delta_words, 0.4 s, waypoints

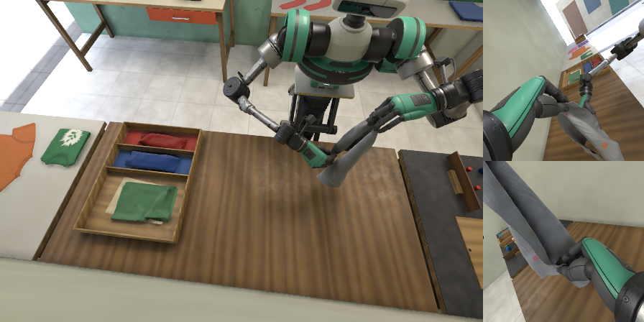R 358 728 421, 80 52 29, 34 0 -94, 0, tips 16 43 124, 23 51 126, 6 48 126, -13 47 122, -28 49 109. L 398 506 413, -35 93 5, 93 35 12, 0, tips 13 -43 125, 21 -53 126, 9 -53 128, -12 -47 122, -27 -49 110. Base. Camera 962, 1 88 48, 100 -1 0

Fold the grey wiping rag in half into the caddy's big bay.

R left 20 up 9 near 4 tipnear 3 cw 2 tipleft 6t503532483i496481491m499490494r500500500l501501500 L right 6 near 5 tipaway 4 ccw 7t506463482i498521490m496515492r500500500 B500500500
